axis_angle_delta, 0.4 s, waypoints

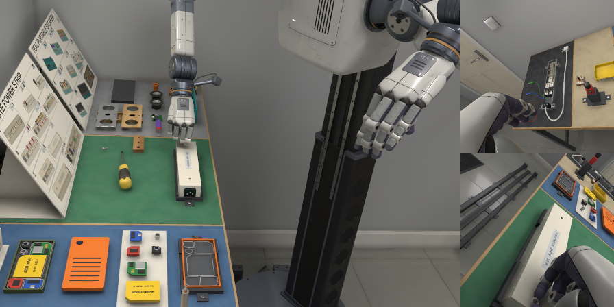R 267 -290 45, 0 0 -100, 53 85 0, 1, tips 17 34 107, 19 55 108, 6 43 74, -9 40 66, -21 39 59. L 428 455 466, 0 0 -100, -100 0 0, 96, tips 15 12 123, 21 -106 124, 4 -106 125, -13 -107 122, -28 -104 102. Base. Camera 1131 881 846, -58 -65 -49, -78 62 10

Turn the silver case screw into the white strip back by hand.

right position: 0.0 0.0 0.0; gripper: 0.0; thumb: 0.0 0.3 -0.1; index: 0.0 -0.2 -0.1; middle: 0.0 0.0 -0.3; ring: 0.0 0.0 -0.3; little: 0.0 0.0 -0.3
base: 0.0 0.0 0.0
